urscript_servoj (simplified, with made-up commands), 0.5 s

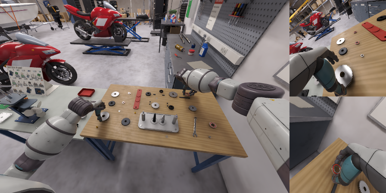R joints 92 25 -99 54 54 -87 117, 894 -319 37, 1 -1 -100, 16 -99 1, 40, tips 22 25 153, 34 86 154, 9 85 155. L joints 11 45 -2 124 23 -79 41, 561 400 52, 1 0 -100, -96 -29 -1, 98, tips 21 1 153, 34 -117 154, 9 -118 154. Torso joints 531. Base. Camera 158 10 670, 71 9 -70, 12 -99 0
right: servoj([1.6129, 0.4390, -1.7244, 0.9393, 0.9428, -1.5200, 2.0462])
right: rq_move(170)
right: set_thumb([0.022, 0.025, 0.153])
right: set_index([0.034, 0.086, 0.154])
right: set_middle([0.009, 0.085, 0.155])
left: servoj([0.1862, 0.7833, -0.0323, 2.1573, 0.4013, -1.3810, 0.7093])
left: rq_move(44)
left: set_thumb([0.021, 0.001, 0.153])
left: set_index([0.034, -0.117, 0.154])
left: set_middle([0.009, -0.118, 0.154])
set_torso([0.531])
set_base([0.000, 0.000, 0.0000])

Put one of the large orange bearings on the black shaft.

right: servoj([1.6849, 0.6056, -1.7812, 1.4712, 0.8692, -1.5378, 2.0366])
right: rq_move(201)
right: set_thumb([0.021, 0.033, 0.152])
right: set_index([0.034, 0.083, 0.154])
right: set_middle([0.009, 0.081, 0.154])
left: servoj([0.1860, 0.7831, -0.0331, 2.1569, 0.4006, -1.3815, 0.7094])
left: set_thumb([0.022, 0.002, 0.153])
left: set_middle([0.010, -0.118, 0.154])
set_base([0.000, 0.000, 0.0003])
